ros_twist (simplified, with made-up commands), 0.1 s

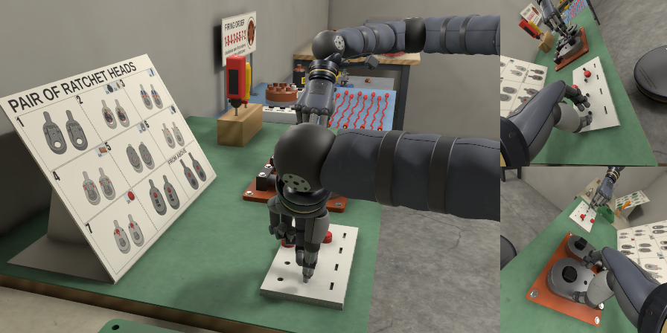R 513 -54 75, 0 1 -100, 5 100 1, 58, tips 12 13 125, 23 85 126, 6 87 126, -10 43 57, -22 42 51. L 459 378 46, 0 0 -100, -25 97 0, 14, tips 15 -32 125, 23 -62 126, 6 -62 125, -10 -40 66, -21 -39 60. Base. Camera 366 967 422, 27 -89 -37, -96 -29 0

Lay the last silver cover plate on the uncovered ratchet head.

right_twist: {linear: {x: 0.006, y: 0.005, z: -0.061}, angular: {x: 0.00, y: 0.00, z: 0.00}}
right_gripper: {position: 0.043}
right_thumb: {thumb_x: 0.000, thumb_y: 0.000, thumb_z: 0.000}
right_index: {index_x: 0.000, index_y: 0.000, index_z: 0.000}
right_middle: {middle_x: 0.000, middle_y: 0.000, middle_z: 0.000}
right_ring: {ring_x: 0.000, ring_y: 0.000, ring_z: 0.000}
right_little: {little_x: 0.000, little_y: 0.000, little_z: 0.000}
left_twist: {linear: {x: 0.000, y: 0.000, z: 0.000}, angular: {x: 0.00, y: 0.00, z: 0.00}}
left_gripper: {position: 0.014}
left_thumb: {thumb_x: 0.000, thumb_y: 0.000, thumb_z: 0.000}
left_index: {index_x: 0.000, index_y: 0.000, index_z: 0.000}
left_middle: {middle_x: 0.000, middle_y: 0.000, middle_z: 0.000}
left_ring: {ring_x: 0.000, ring_y: 0.000, ring_z: 0.000}
left_little: {little_x: 0.000, little_y: 0.000, little_z: 0.000}
cmd_vel: {linear: {x: 0.000, y: 0.000}, angular: {z: 0.00}}
